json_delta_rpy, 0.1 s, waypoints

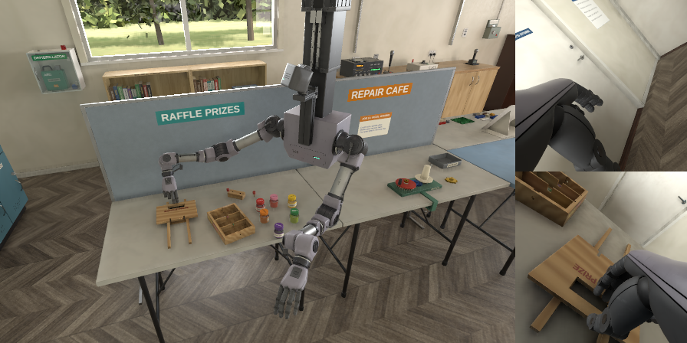R 496 -595 819, 0 0 -100, 56 83 0, 27, tips 15 26 125, 22 68 126, 5 68 125, -11 40 66, -27 38 60. L 715 292 869, 41 16 -90, -90 -7 -42, 96, tips 15 12 123, 26 -105 124, 5 -106 125, -16 -106 122, -40 -102 103. Base. Camera 1276 623 1789, -68 -53 -50, -61 79 -2

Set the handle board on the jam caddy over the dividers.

{"right": {"position": {"x": 0.8, "y": -0.6, "z": -13.2}, "rotation": {"roll": -0.2, "pitch": 0.3, "yaw": -0.2}, "thumb": {"thumb_x": 0.6, "thumb_y": -0.4, "thumb_z": -0.8}, "index": {"index_x": -0.2, "index_y": 0.0, "index_z": -0.5}, "middle": {"middle_x": 0.0, "middle_y": 0.2, "middle_z": 0.1}, "ring": {"ring_x": -0.1, "ring_y": 0.2, "ring_z": -0.9}, "little": {"little_x": -0.1, "little_y": 0.0, "little_z": -0.6}}, "left": {"position": {"x": 0.2, "y": -0.2, "z": 0.2}, "rotation": {"roll": -0.4, "pitch": 0.8, "yaw": -0.4}}, "base": {"forward": 0.0, "left": 0.1, "turn_left": 0.0}}
